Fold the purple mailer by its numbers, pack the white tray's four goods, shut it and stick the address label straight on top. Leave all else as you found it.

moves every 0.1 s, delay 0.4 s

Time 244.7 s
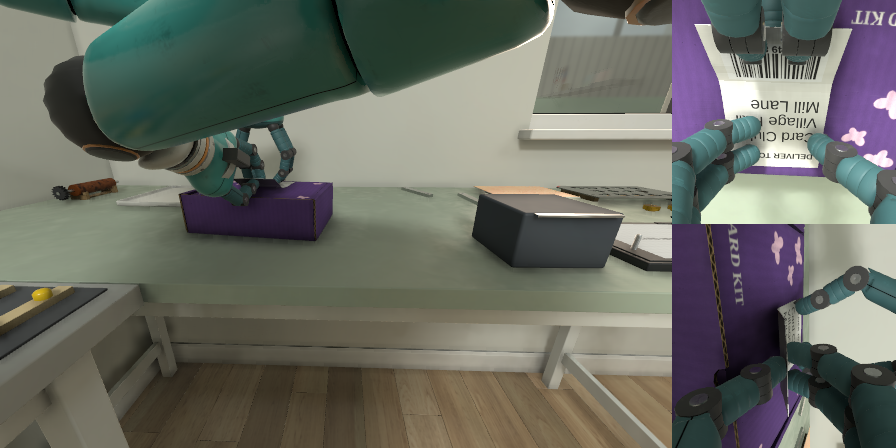C519 R464517358514538592504407538000t500494645i512508646m488507646e520481268 L465519376502599510401500517034t500526645i512475646m488475647e406458324 E531519

Lt500501501
R500500500
Li500496503
Rt500505498i500493497m500494498
Rt500502499i500498499m500498499 Li500495503
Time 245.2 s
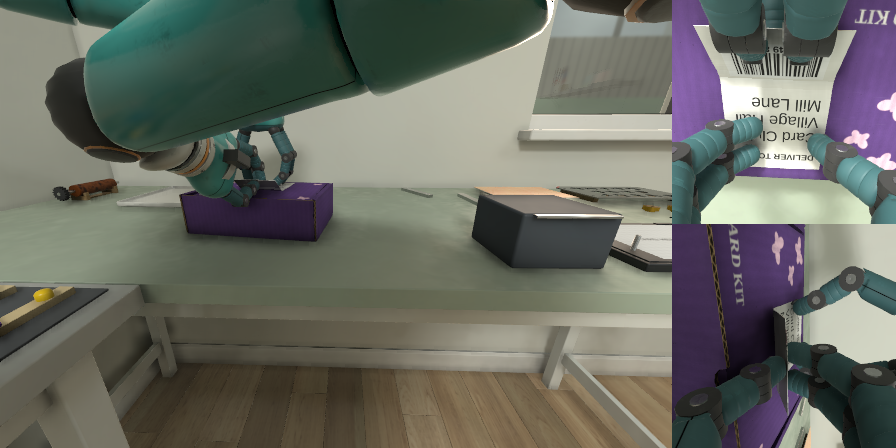C519 R464518358514538591504408538000t500494645i512508646m488507646e520481268 L466520377502599510401501517033t500526645i512477645m488475647e406459324 E531519

Rt500499500i500501500m500501500 Li500494503
Rt500498500i500502500m500502500
Rt500496500i500503500m500503500 Li500493503
Rt500495500i500505500m500505500
Rt500490500i500507501m500507500 Li500492503
Rt500489500i500504501
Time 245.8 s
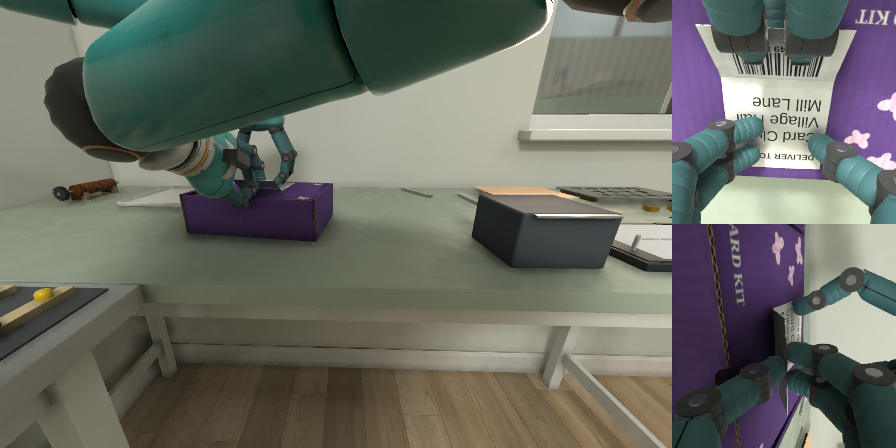C519 R464517358514538591504408538000t500493645i512509646m488508647e520481268 L466520377503599510401501517033t500526645i512477646m488475647e406459324 E531519

Rt500490500 Li500491503
Rt500490500i500501500m500502500
hold
R500505497t500491501 Li500490503
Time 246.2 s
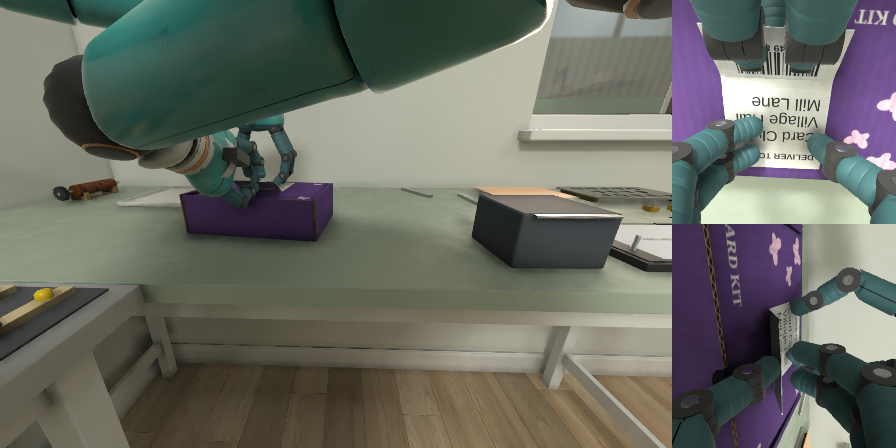C519 R464517358514538592504407538009t500488645i512514646m488513647e520481268 L466520377503599510401501517033t500526645i512477646m488475647e406459324 E531519

R500505495t500491502
R499505492t500491502
R499505490t500491502 Lt500502501i500489504
R498505488
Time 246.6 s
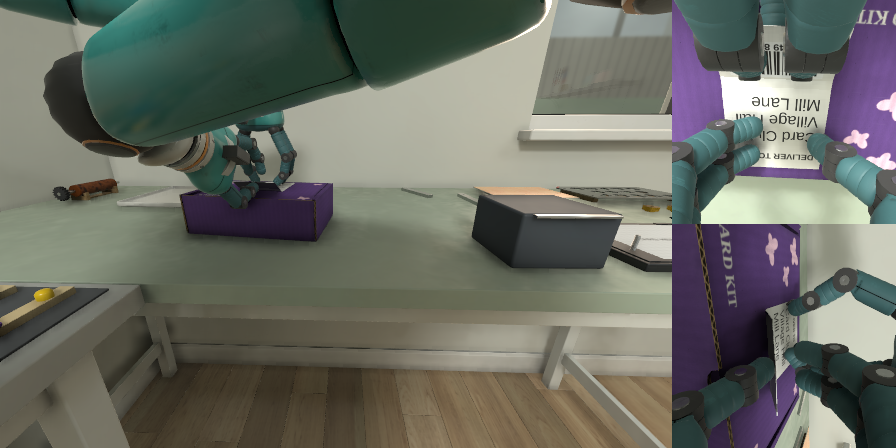C519 R464516358514538592504407538014t500485644i512516646m488516647e520480268 L466520377503599510401501517033t500526645i512477646m488475647e406459324 E531519

R497504486
R496501482 L499511502
R495497479498499500500 Li500490503
R498493481493500502500t500496500
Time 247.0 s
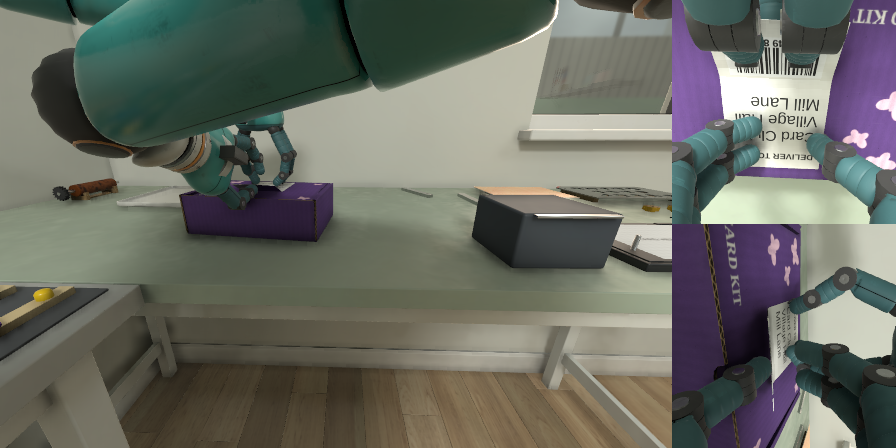C519 R464516356514537592504407537016t500482646i512516646m488516647e521481269 L466520376503599510401501517033t500525645i512476646m488475647e406459324 E531519

R505490492488502503500t500500499
R506491496487502503500t500505499 Lt500502500i500493502
R505493497489502503500t500506499
R503496499493501502500t500505500 Li500495502
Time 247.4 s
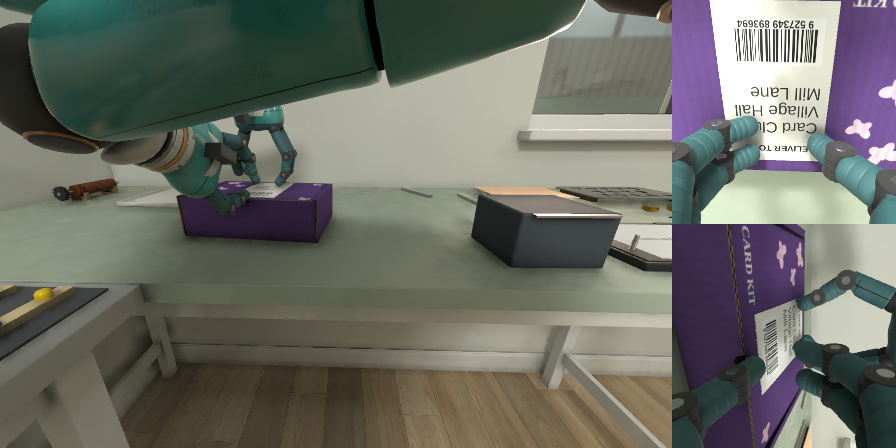C519 R463515349513540591505408540022t500477646i512516646m488516647e524481270 L466519377503599510401502517035t500526646i512473647m488475647e406459325 E531519

R502498500496501501500
Re499495501 L498511501i500496503
Li500497503
hold
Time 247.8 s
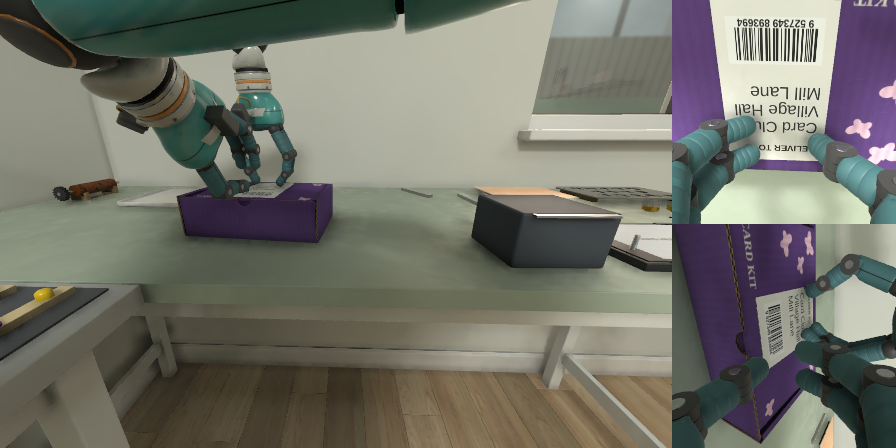C519 R466511346514555582510417554018t500481645i512516646m488516647e527477271 L466519377503599510401502517036t500526645i512472647m488475647e406459324 E531519

Li500498502
hold
Lt500501501i500498502
R499502502 Li500499502
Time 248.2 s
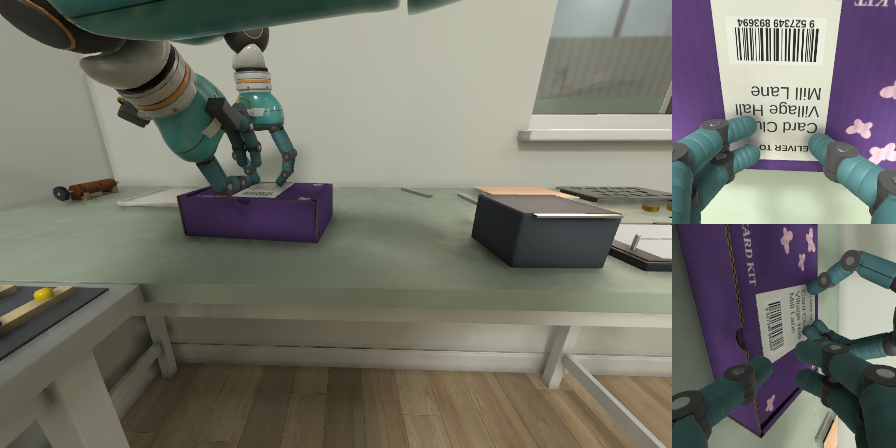C519 R466511346514557581511418556016t500483646i512516646m488516647e527476272 L466519377504599510401502517036t500527645i512473647m488475647e406459324 E531519

R499503503
Li500500502
hold
Li500501501
hold
R504499502499500500500 L497509501i500501501
R512496503496500500500 L498503500500499502500i500502501
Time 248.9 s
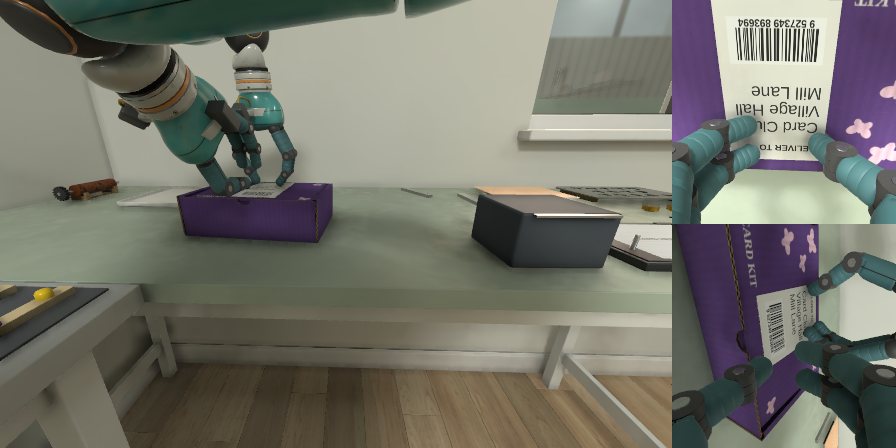C519 R466511346514557581511418556016t500483646i512516646m488516647e527476271 L466519377504599510401502517036t500526646i512472647m488475647e406459324 E531519

R523492504493499501500 L498497499500498502500t500501500
R534488505491499501500 L499492498501498501500t500500499i500503500e499493499
R543484505489499502500 L499491493501498501500t500499499
R547482505488499502500 L498495485i500501499
R549483505487499502500 L498501481
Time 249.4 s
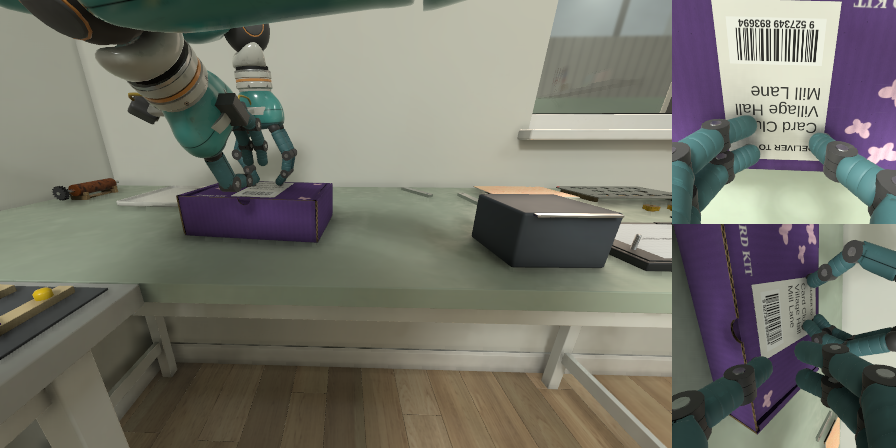C519 R469510347514560579511420559016t500483646i512516646m488516647e529475272 L466519376503600510401501516036t500527646i512472648m488475647e406458324 E531519

R549483506487499502500 L498502483i500500499
R544484505488499502500 L498505487
R536487504490500501500 L499509493
R526491503493500501500 L499511498
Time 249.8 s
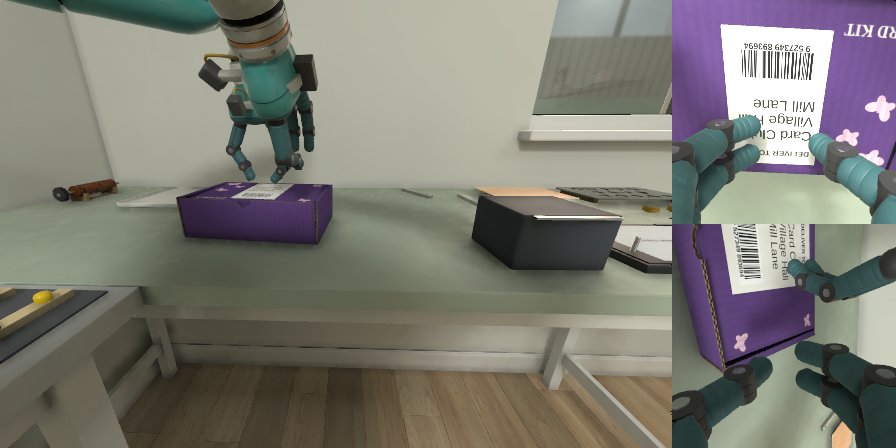C519 R486505348511571570512430570016t500483646i512516646m488516647e545472274 L465517373501599510401500514035t500527645i512475648m488475647e404457323 E531519

R515495502496500500500 L499509500
R507498501498500500500 L500506500
R502500501
L499503500
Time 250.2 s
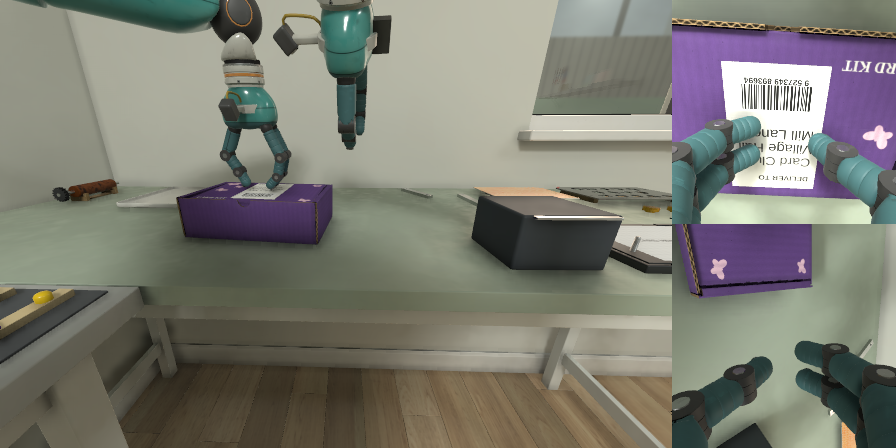C519 R506497350507583555513444582016t500483646i512516646m488516647e558468273 L464520367501599510401500514034t500527645i512475647m488475647e401456320 E531519

L499497498i500499501
L499492497i500498501
L499490495i500499501
L499492491
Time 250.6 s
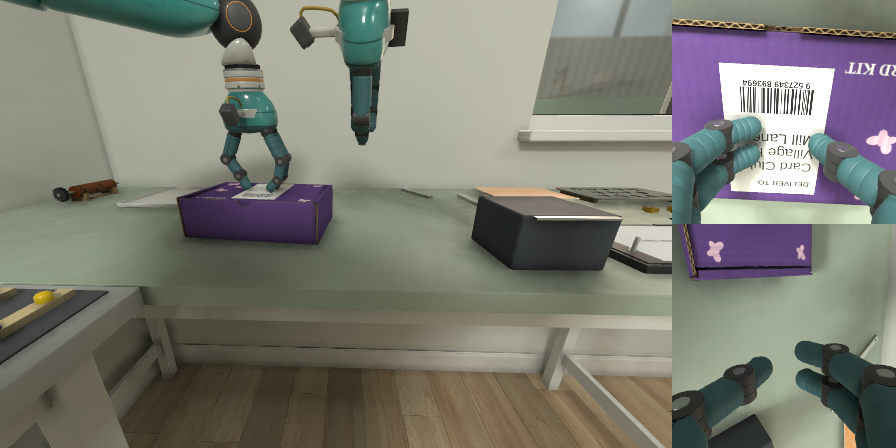C519 R509496350507585553513447584016t500483646i512516646m488516647e560467273 L464520367502599510401500514034t500526645i512476646m488475647e401456321 E531519

R500500500 L498497485i500501500
L498500482
L498502485
L499504490
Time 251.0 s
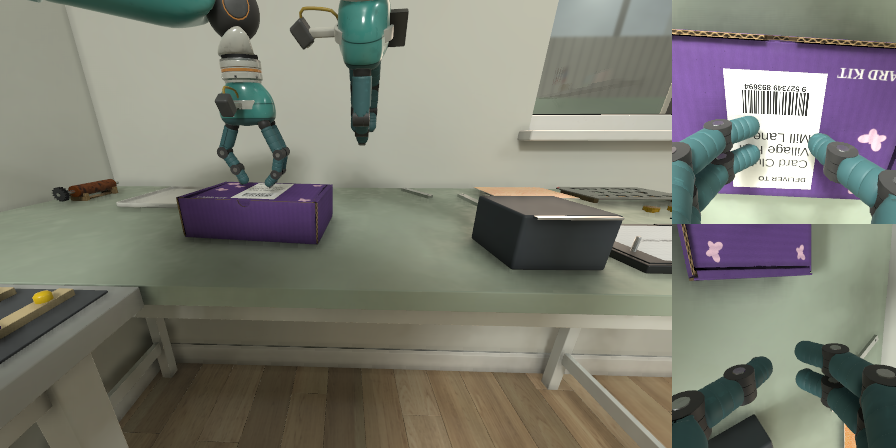C519 R509496350507585553513447584016t500483646i512516646m488516647e560467273 L464517365501599510401500514035t500526645i512474647m488475647e400455320 E531519

L499508495
L500510498
L500510499
L500507500
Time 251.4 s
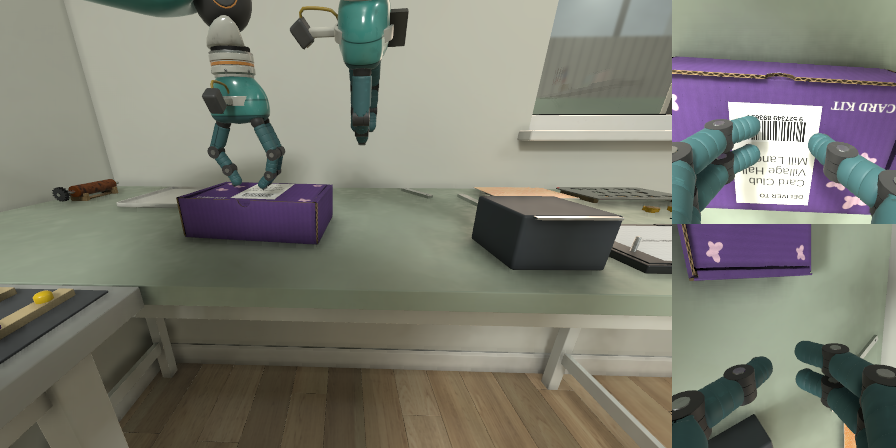C519 R509496350507585553513447584016t500483646i512516646m488516647e560467273 L463517358501599510401500514035t500526645i512475647m488475647e397453317 E531519

L499505500
hold
Li500499501
hold
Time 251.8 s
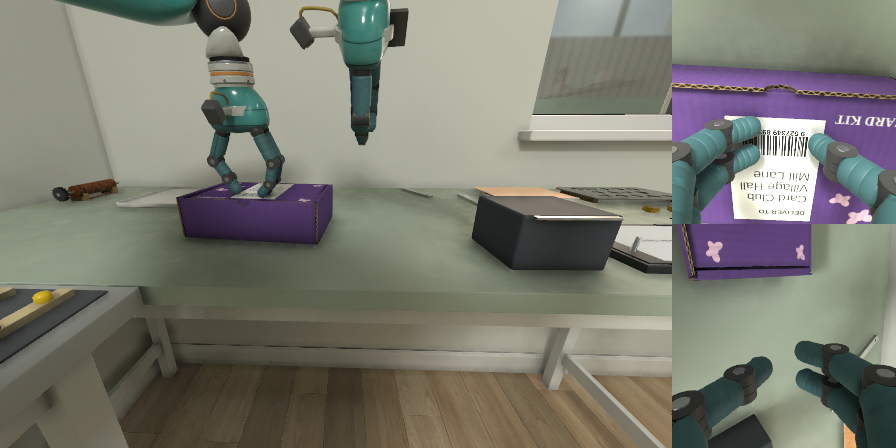C519 R509496350507585553513447584016t500483646i512516646m488516647e560467273 L463521357502599510401500514034t500526645i512476646m488475647e397453317 E531519

Li500498501
hold
R500499500 Lt500500501
hold
Li500498502
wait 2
L499495500
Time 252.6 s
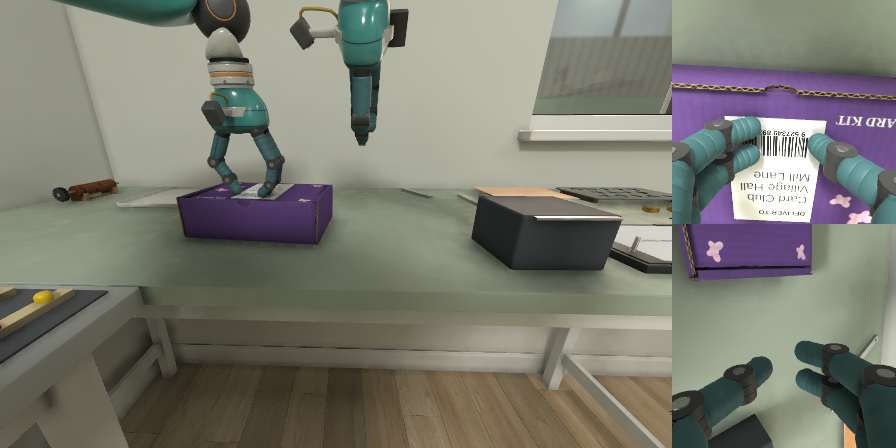C519 R509496350507585553513447584016t500483646i512516646m488516647e560467273 L463521357502599510401501514034t500526645i512475646m488475647e397453317 E531519

L498485500
L491473500
L481467498i500501499
L468471496
L457478496t500500499i500501499
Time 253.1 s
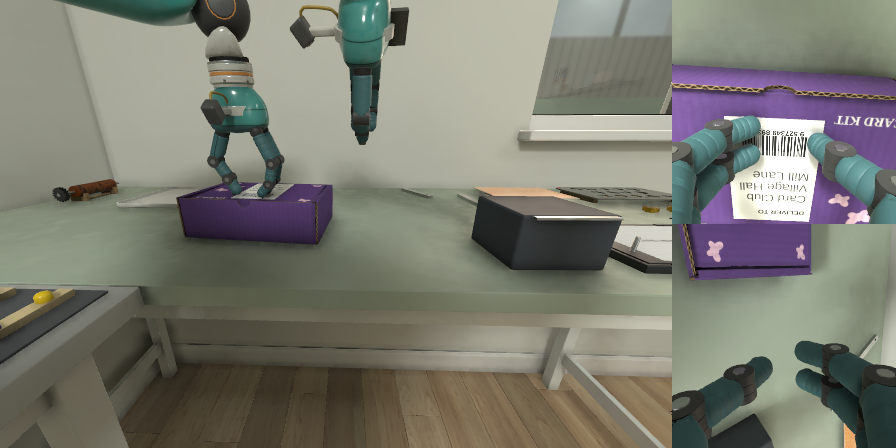C519 R509496350507585553513447584016t500483646i512516646m488516647e560467273 L463520357502599510401500514034t500526646i512475647m488475647e397453317 E531519

L453482496e477481464
Re501496501 L453482496
L453483496
L454483496
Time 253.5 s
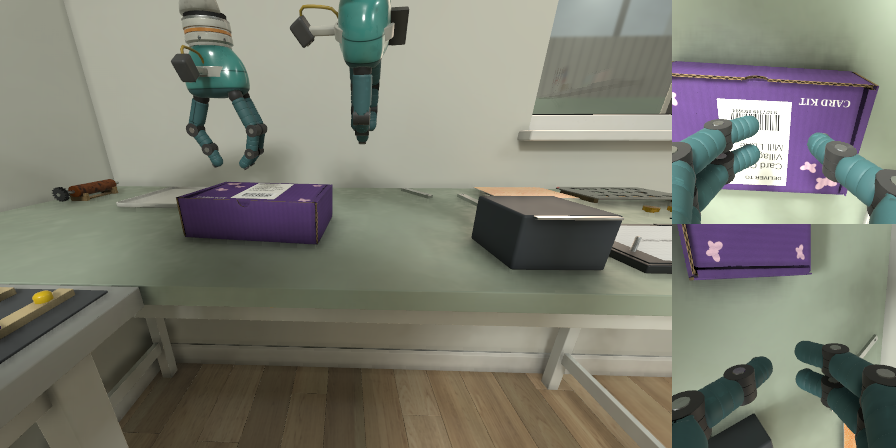C519 R509496350507585553513447584016t500483646i512516646m488516647e560467273 L455507356501599510401500514035t500526646i512474647m488475647e391447310 E531519

L462486496
L471489497
L482494499
L490497500
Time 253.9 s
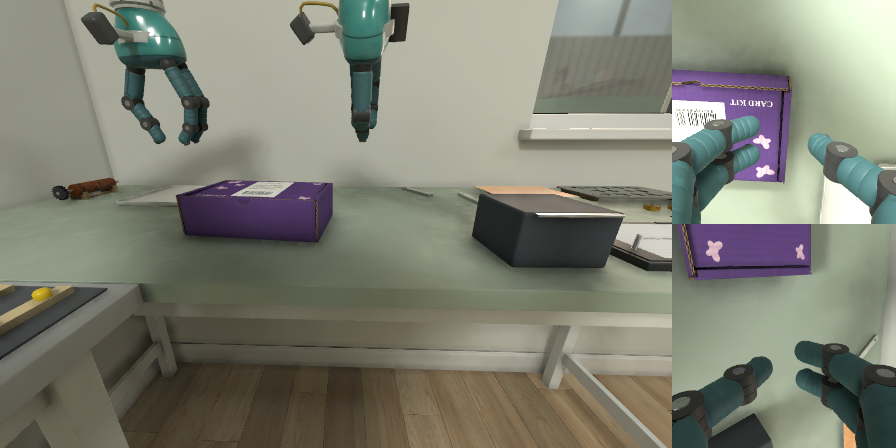C519 R509495350507585553513447584016t500483646i512516646m488516647e560465273 L434499355502599510401500514034t500526645i512475647m488475647e382438294 E531519

L496499500
hold
hold
R500498497t500492500i500508500m500508500 L499498497t500509500i500491500m500491500
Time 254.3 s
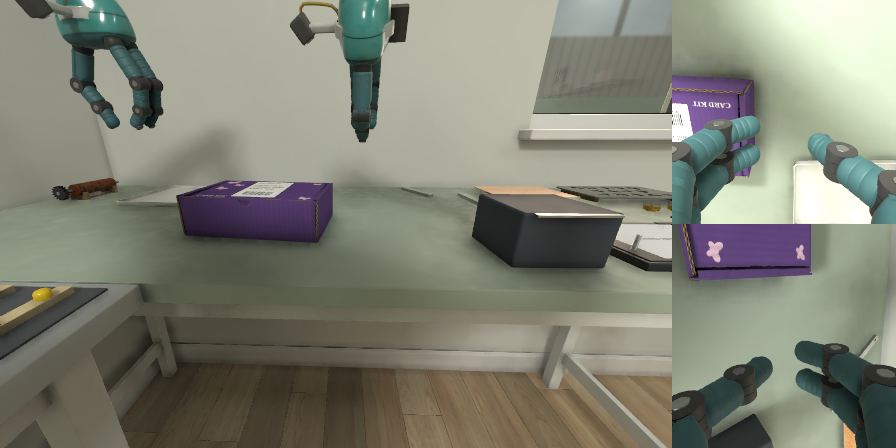C519 R509495350507585553513447584016t500483646i512516646m488516647e561465273 L421494354502599510401500514034t500526645i512475647m488475647e379435285 E531519

R501495495t500483500i500517500m500517500 L497495495t500515500i500485500m500485500
R502493493t500484500i500517500m500516500 L496493493
R502492491i500511500m500511500 L496492493
R502491491 L496491493
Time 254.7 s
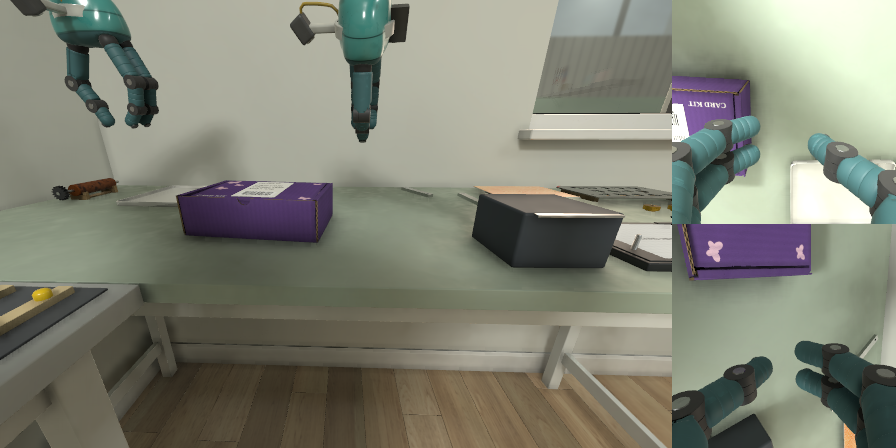C519 R509495350507585553513447584016t500483646i512516646m488516647e560465273 L419493353501599510401500514035t500527645i512474647m488475647e379434284 E531519

R502492492 L496492492
R502494493 L497494494
R501496495 L497496496
R501497497 L498497497
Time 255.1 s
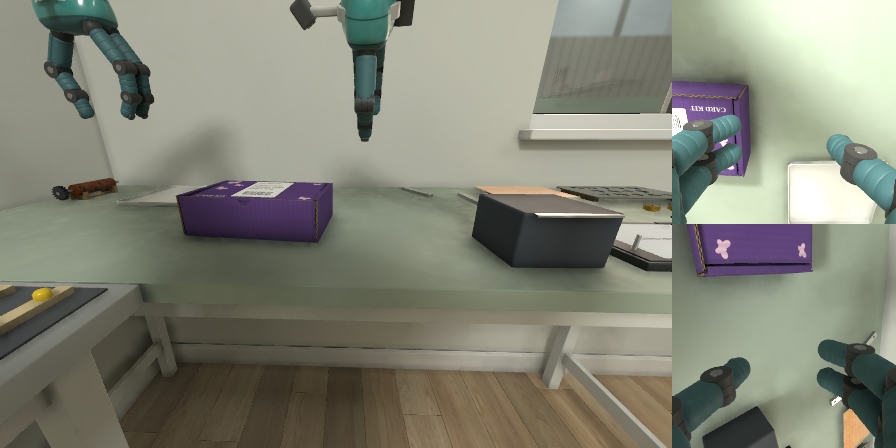C519 R510492347507585553513447584050t500466646i512533647m488533647e563465273 L418490350501599510401500514063t500540645i512461647m488461647e378433281 E531519

R500498498 L499498498
R500499499
hold
hold
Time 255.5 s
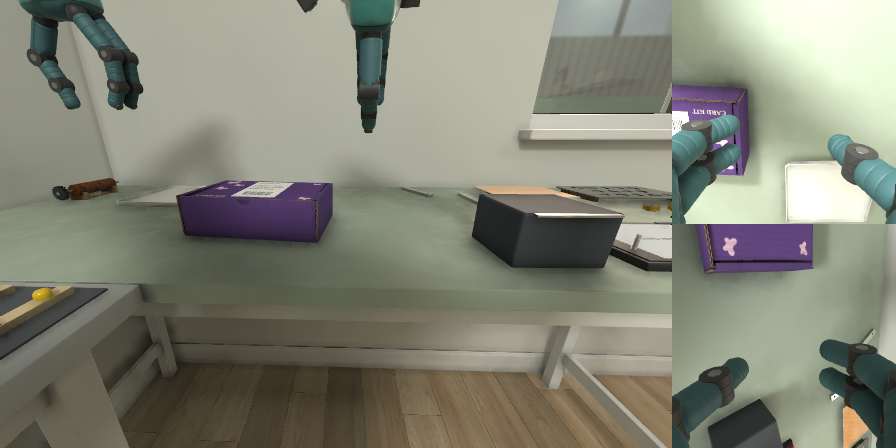C519 R511490344507585553513447584051t500465646i512534647m488534647e565464272 L416488348501599510401500514064t500541645i512460647m488460647e377432278 E531519

hold
hold
hold
hold
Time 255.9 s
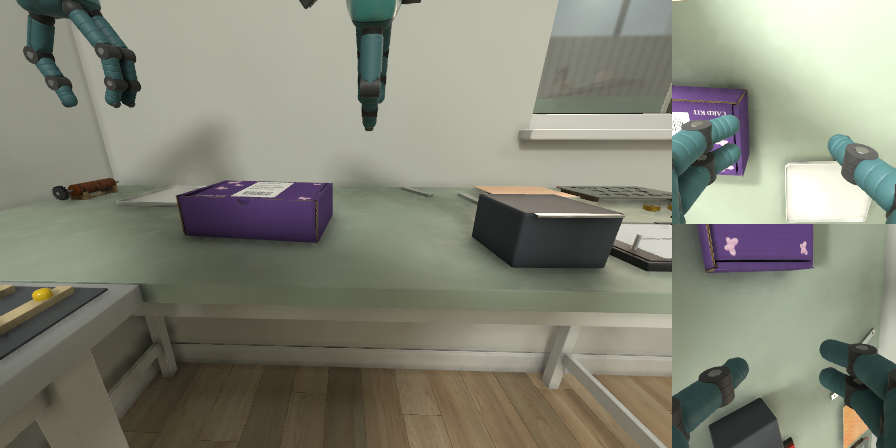C519 R511489344507585553513447584051t500465646i512534647m488534647e565463272 L416487348501599510401500514064t500541645i512460647m488460647e377432278 E531519

hold
hold
hold
hold
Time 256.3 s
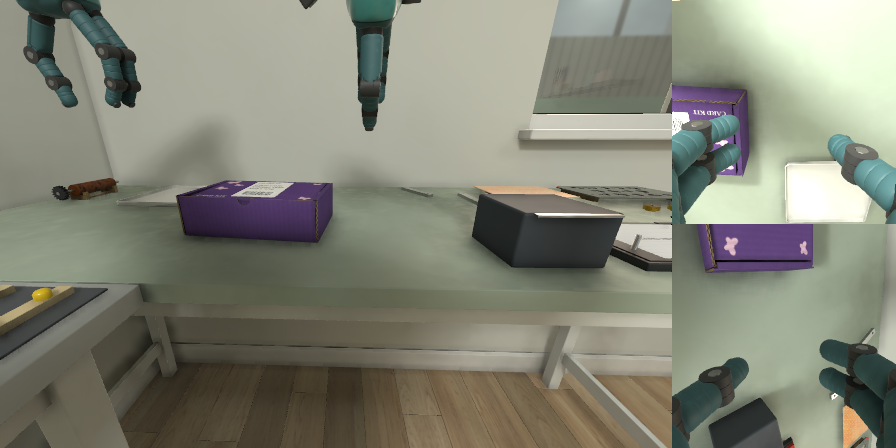C519 R511489344507585553513447584051t500465646i512534647m488534647e565463272 L416487348501599510401500514064t500541645i512460647m488460647e377432278 E531519

done
